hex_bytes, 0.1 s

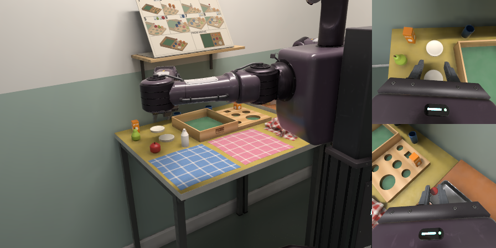R 408 422 1608, -63 76 12, 19 0 98, 19. L -135 448 1279, -25 77 59, 92 0 38, 52. Base. Camera 539, -2 35 94, 100 6 0

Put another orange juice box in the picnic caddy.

800804805800800800E938316FB83D80080080085E800800800
